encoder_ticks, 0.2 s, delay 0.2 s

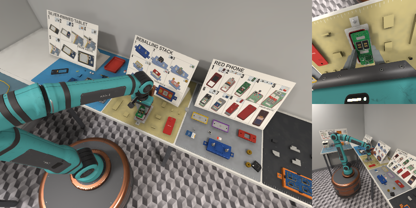R joints 18 -14 125 0 69 -30, 469 -128 44, -1 1 -100, -21 98 1, 43. Camera 108 -433 780, 49 29 -82, 58 -81 6
2247,1889,3474,2052,2834,1712,43

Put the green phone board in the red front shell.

2255,1894,3473,2048,2828,1705,39
